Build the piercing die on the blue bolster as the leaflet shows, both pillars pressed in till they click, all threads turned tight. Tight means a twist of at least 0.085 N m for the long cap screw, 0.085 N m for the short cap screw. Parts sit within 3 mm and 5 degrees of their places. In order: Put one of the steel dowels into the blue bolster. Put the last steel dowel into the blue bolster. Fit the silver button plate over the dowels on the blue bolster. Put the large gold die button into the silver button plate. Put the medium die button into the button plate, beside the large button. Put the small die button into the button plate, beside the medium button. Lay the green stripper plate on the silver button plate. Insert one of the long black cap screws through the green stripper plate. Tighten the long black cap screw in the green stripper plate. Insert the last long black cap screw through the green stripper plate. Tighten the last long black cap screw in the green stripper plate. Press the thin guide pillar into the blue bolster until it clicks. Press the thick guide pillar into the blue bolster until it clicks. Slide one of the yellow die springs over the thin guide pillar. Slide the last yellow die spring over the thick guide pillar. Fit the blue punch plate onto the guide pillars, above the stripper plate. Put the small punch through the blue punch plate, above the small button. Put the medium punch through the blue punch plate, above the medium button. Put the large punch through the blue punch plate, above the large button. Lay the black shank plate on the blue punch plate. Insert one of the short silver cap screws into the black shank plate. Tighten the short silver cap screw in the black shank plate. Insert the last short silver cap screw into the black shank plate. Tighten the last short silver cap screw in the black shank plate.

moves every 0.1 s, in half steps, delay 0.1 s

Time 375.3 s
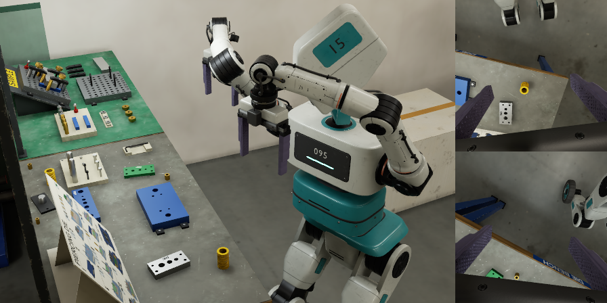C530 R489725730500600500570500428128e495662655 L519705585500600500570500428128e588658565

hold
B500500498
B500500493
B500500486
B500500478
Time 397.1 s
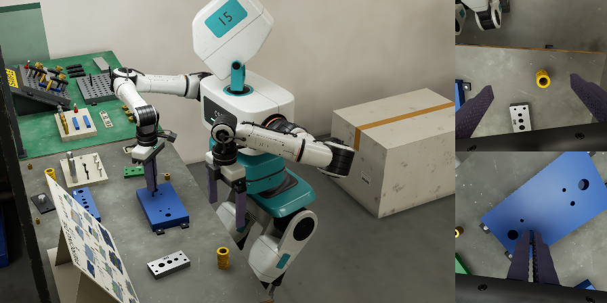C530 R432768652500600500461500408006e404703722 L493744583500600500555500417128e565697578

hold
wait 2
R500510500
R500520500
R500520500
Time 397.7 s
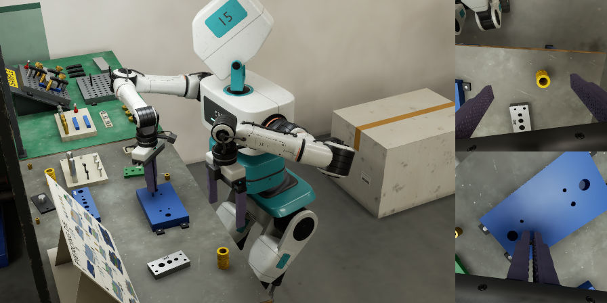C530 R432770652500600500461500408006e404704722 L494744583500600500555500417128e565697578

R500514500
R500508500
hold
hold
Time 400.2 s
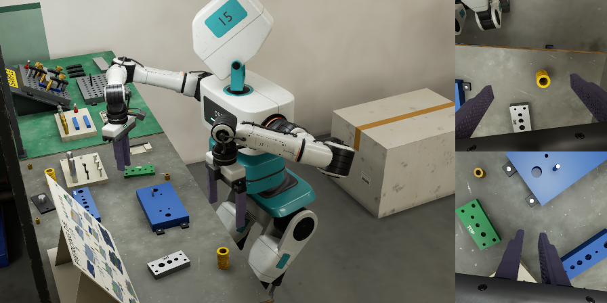C530 R404758672500600499461499408024e399702747 L493744583500600500555500417128e566697578

R411498565
R411498565e504504545
R411500565e505502540
R411498565
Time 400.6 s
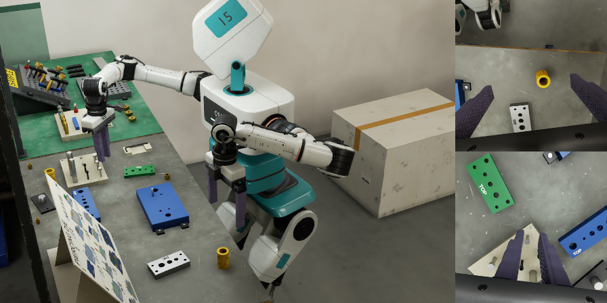C530 R385758686501600499461500408024e400705759 L493744583500600500555500417128e566698578

R411498565
R412500567
R412500567
R411506565
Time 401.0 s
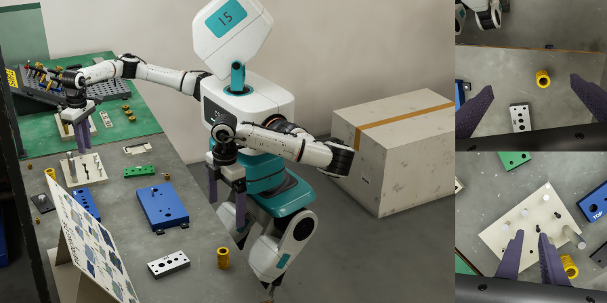C530 R365758701501600499461500408024e400707765 L493744583500600500555500417128e565698578

R418514561
R440526543
R464532525
R484522508
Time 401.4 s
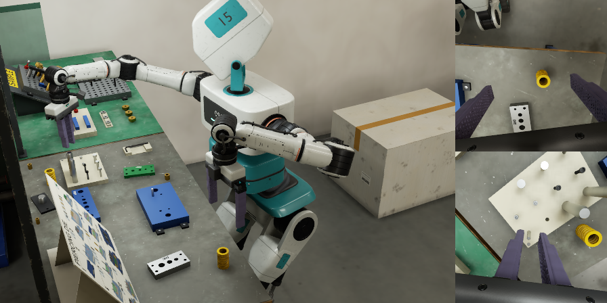C530 R349761714501600499461500408024e400709766 L493744583500600500555500417128e565698578

hold
R500500500
hold
R500502500
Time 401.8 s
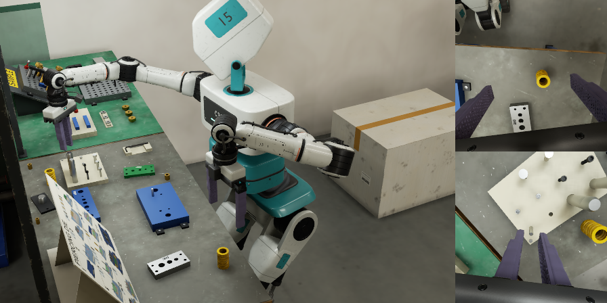C530 R347763715500600500461500408024e400710766 L493744583500600500555500417128e565697578

R499514498
R499526498
R499534498
R500536500
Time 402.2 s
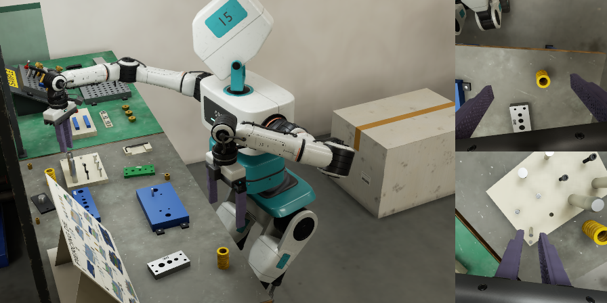C530 R346766715500600500461500408024e400711766 L493744583500600500555500417128e565697578

R500532500
R500526500
R500516500
hold
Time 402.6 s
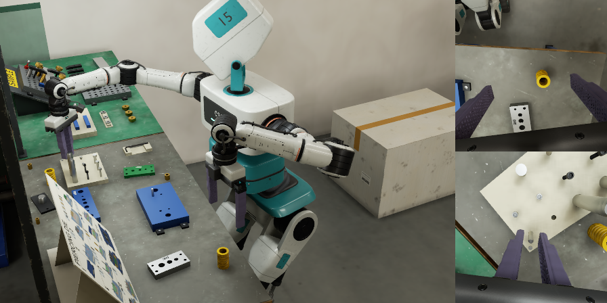C530 R346773715500600500461500408024e400714767 L493744583500600500555500417128e565697578

hold
R500498500500500500476
hold
R500500500
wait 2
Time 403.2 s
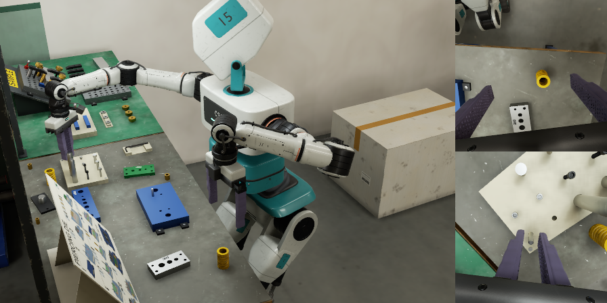C530 R346774715500600500461500408014e400714767 L493744583500600500555500417128e565697578

hold
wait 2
R500486500
R500470500e499482496
R499460498e499478491
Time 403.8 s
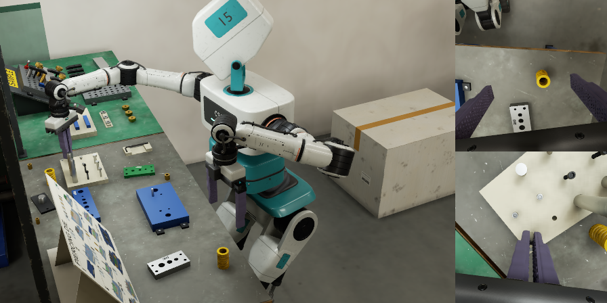C530 R346773715500600500461500408006e400714767 L493744583500600500555500417128e565698578

R502456496e503476493
R520452484e500482493
R539446464e502480492
R559466448
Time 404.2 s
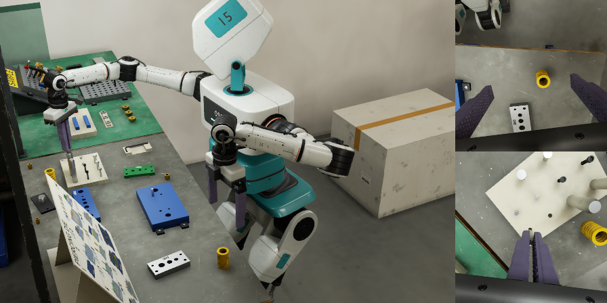C530 R348763713500600500461500408006e400709766 L493744583500600500555500417128e565697578

R574488435502500499500
R580498429
R580498426
R579500427
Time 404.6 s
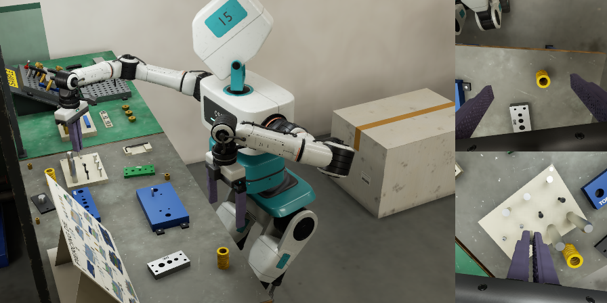C530 R363759700499600501461500408006e400707763 L493744583500600500555500417128e565697578

R579502427
R582502428e497490461
R582500428e500482454
R580498429e501484448
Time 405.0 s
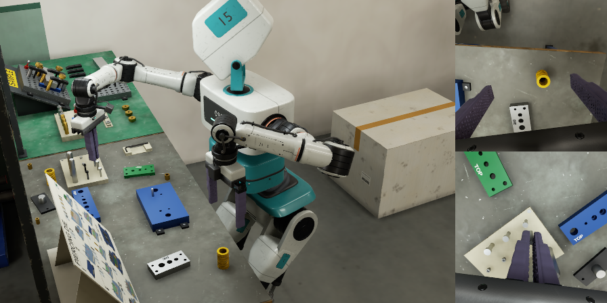C530 R380759684500600501461500408006e399705755 L493744583500600500555500417128e565697578

R579500427
R580500429
R580500429
R580500426
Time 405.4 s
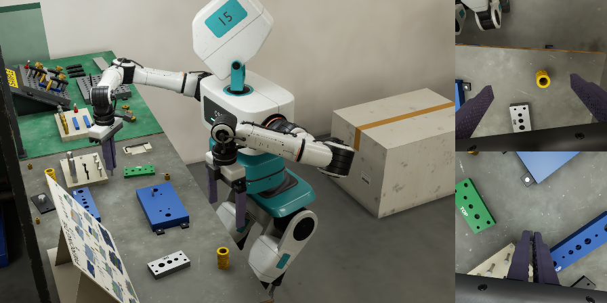C530 R398759668500600501461501408006e400702742 L493744583500600500555500417128e565697578

R580502426
R580500429
R580500429
R579500427
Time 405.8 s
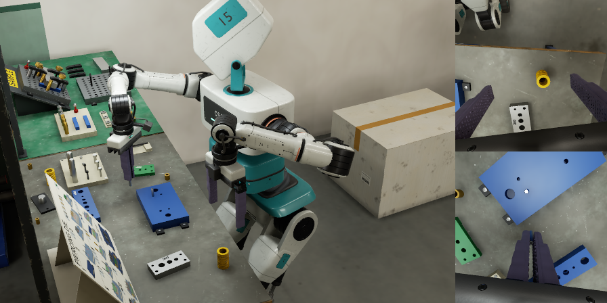C530 R415759653500600501461501408006e403701725 L493744583500600500555500417128e565697578

R579502427
R577512431
R571524437e541500436
R547536456
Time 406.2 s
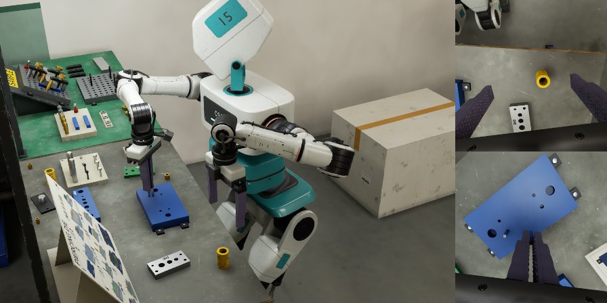C530 R433760637500600501461501408006e412700708 L493744583500600500555500417128e565697578

R525538476
R509526492
R502508499
hold
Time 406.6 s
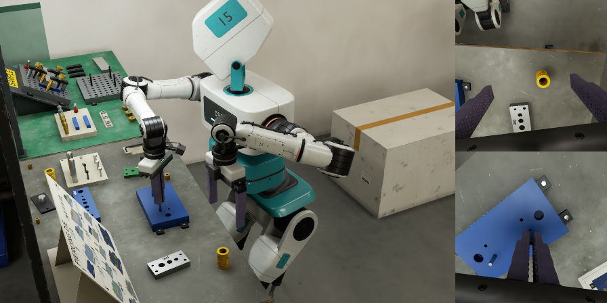C530 R440767630500600501461500408006e416702701 L493744583500600500555500417128e565697578

hold
R498502501
R499506503
R501510502
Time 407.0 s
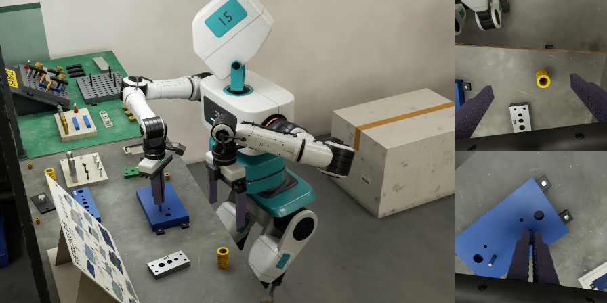C530 R440767631500600500461500408006e416703701 L493744583500600500555500417128e565697578

R500510500498502501500
hold
R500500500500500500500
R500500500
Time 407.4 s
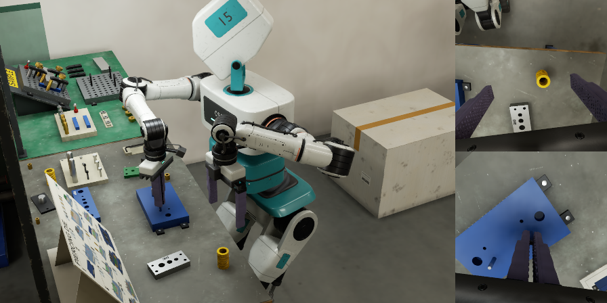C530 R440769631500600500460500408006e415703702 L493744583500600500555500417128e565697578

hold
R500502500
R500510500
R500518500
R500518500
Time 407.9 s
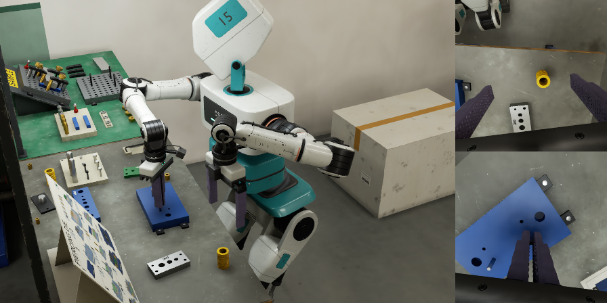C530 R440770631500600500460500408006e415704702 L493744583500600500555500417128e565697578

R500514500
R500508500
hold
hold
R500502500500500500512
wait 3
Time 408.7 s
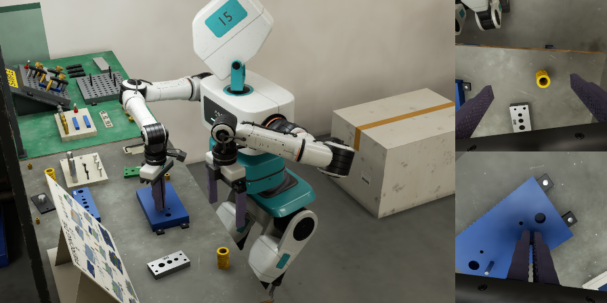C530 R440773631500600500460500408006e415705701 L493744583500600500555500417128e565697578

hold
R500502500
hold
hold
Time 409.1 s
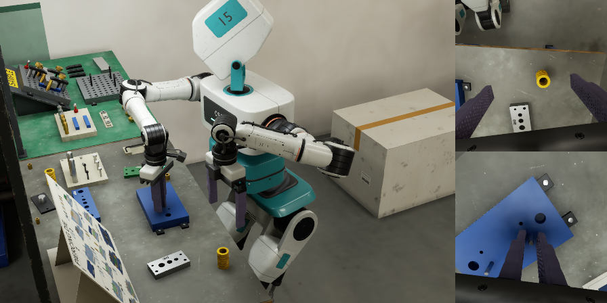C530 R440773631500600500460500408018e415705701 L493744583500600500555500417128e565697578

hold
R500490500 L479510495500500500460
R500480500 L459520489500502500460
R500472500 L440532483500502500460
R498468504500500500522 L425540478498502501460
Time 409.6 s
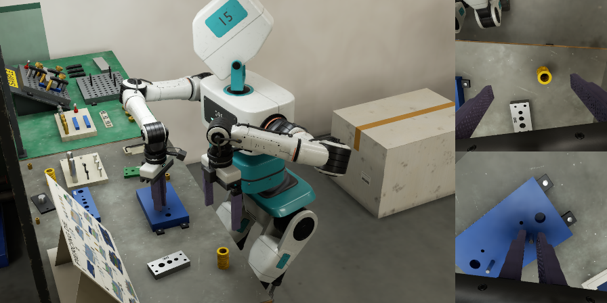C530 R440771631500600500460500408018e415704702 L489746582500600500555500416120e562696577

R487462528 L417544477e427476496
R476460557 L413544479e422478499
R467466583 L413542479499502503500e420488499
R462474593 L415546478e418498500
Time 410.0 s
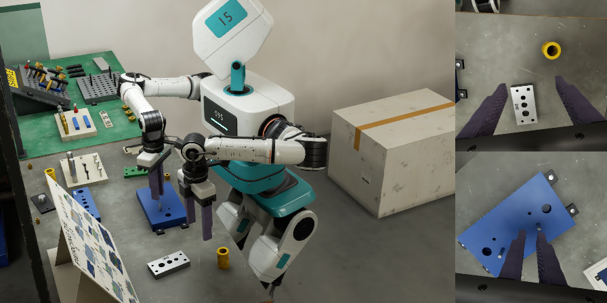C530 R437763637500600500460499408018e412700708 L472756577501600500554500416080e546691576

R460478597 L419552477499502503500
R459478600 L429556481
R459476600 L452550486498502501500
R462478601 L476540492
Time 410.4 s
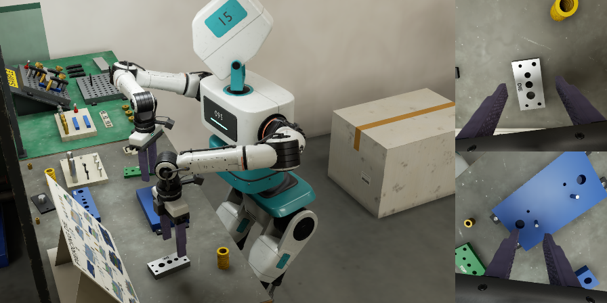C530 R429758658499600499460499408040e403698729 L455767573501600500553500415080e529692577

R462478601 L491522497
R459478600
R459476600e504504601
R459476600e512504600
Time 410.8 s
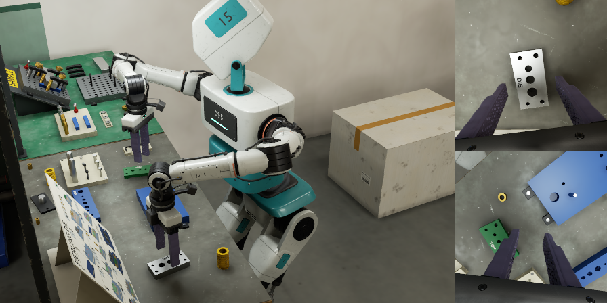C530 R420753680499600499460499408040e400700751 L452772572501600500552500415080e526694576

R459478600e517512597 L500500500
R459478600e521518592
R458478598e527516586
R460478595
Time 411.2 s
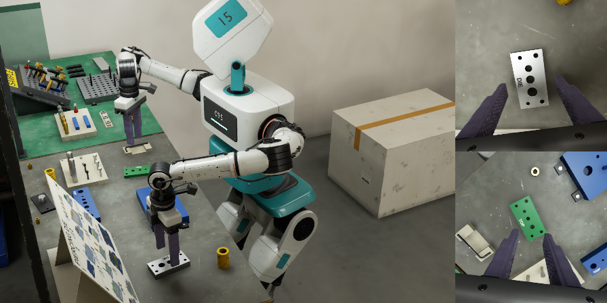C530 R411748701500600499460499408040e404702773 L451772572500600500552500415080e526694576

R469482576
R479488555
R487494528
R494498509
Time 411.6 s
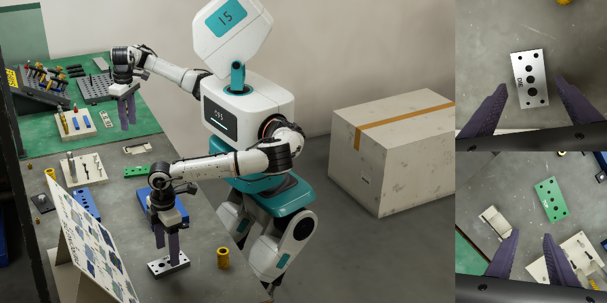C530 R405744718500600499460499408040e409706787 L451772572500600500552500415080e526694576

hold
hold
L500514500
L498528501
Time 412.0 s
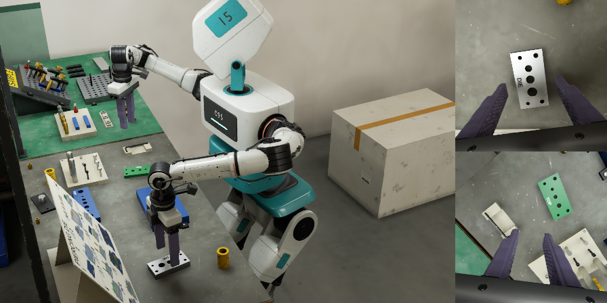C530 R404744719500600500460500408040e410706788 L452772572500600500552500415080e526694576

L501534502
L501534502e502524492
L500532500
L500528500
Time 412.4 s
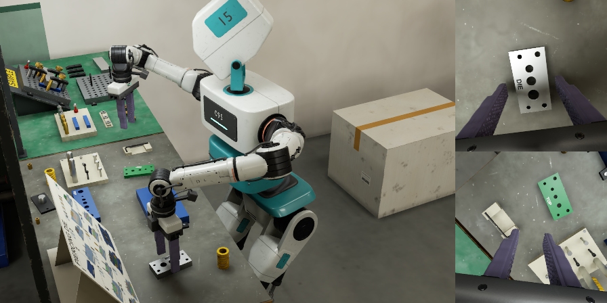C530 R404744719500600500460500408040e410706788 L451779572500600500552500415080e525698575

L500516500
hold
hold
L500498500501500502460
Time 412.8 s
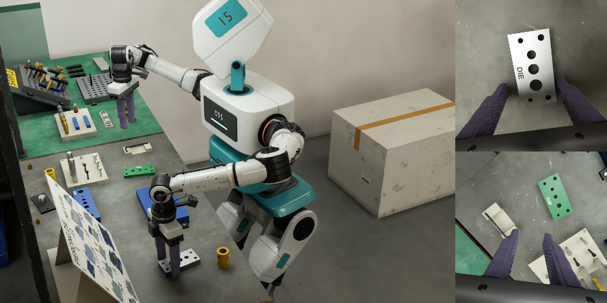C530 R404744719500600500460500408040e410706788 L452783572500600500552500415080e525700575

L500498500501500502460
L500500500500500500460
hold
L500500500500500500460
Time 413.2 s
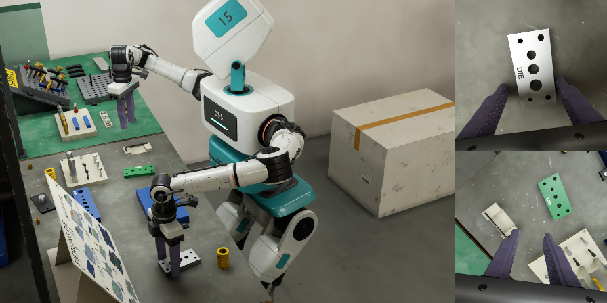C530 R404744719500600500460500408040e410706788 L452783572500600500552500415068e525700575

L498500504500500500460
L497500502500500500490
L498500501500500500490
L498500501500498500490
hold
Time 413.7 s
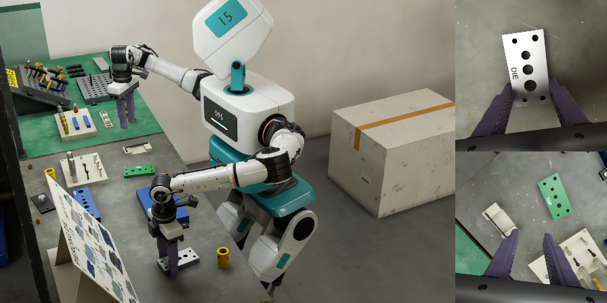C530 R404744719500600500460500408040e410706788 L452783572500600500552500415056e525700575

L498500501500500500500
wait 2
L500494500
L499484503
L498456511500508500500
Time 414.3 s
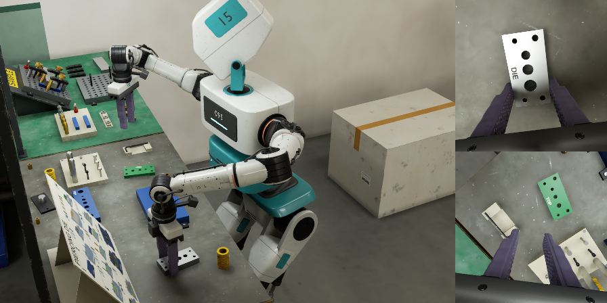C530 R404744719500600500460500408040e410706788 L452783572500600500552500415056e525700575

L495428528500518500500
L491426554503536501500
L488436578502556499500e486470515
L486456594499566498500e474470518
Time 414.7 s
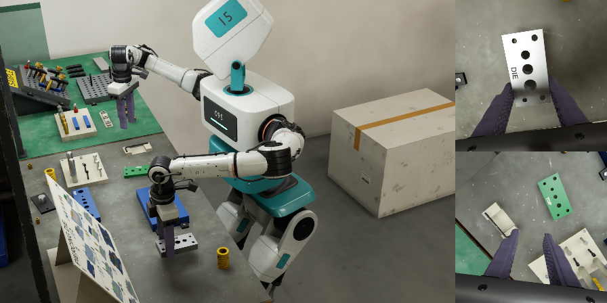C530 R404744719500600500460500408040e410706788 L450770580499600500533500406056e526696576

R501500502 L484470601499570498500e465482516
L485480602501570497500e461486517
L484482601502570499500e456486520
L483484603502572499500e454486524
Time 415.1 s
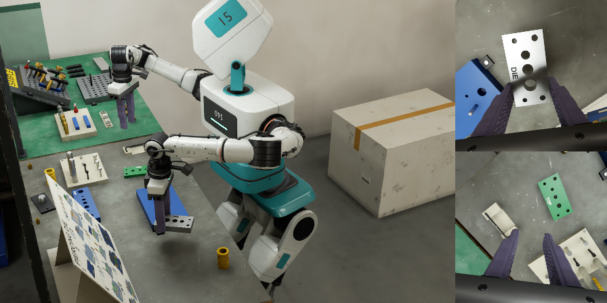C530 R404744719500600500460500408040e410706788 L446765602499600500481499402056e519692579

L485484602501572497500e449488528
L485482602499570498500e444490531
L484482601500570500500e443492534
L484490601500570500500e441496538
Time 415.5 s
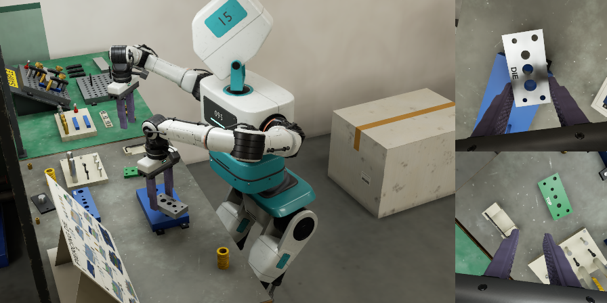C530 R404744719500600500460500408040e410706788 L443762624499600500432499426056e509689585

L485500595499566498500e442500539
L490514567499548498500e455506530
L494522538500526500500e472510516
L499516513500510500500e487506506
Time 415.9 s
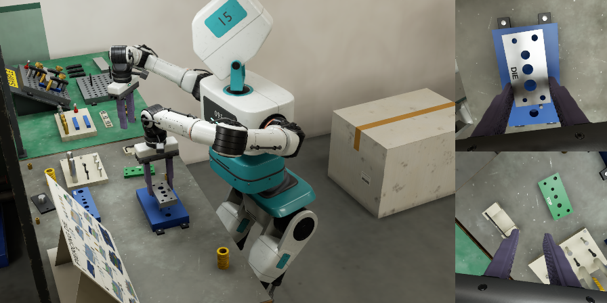C530 R404744719500600500460500408040e410706788 L440764642500600500408500461056e497690592

Le495500503
hold
hold
hold
L495492513496500498500
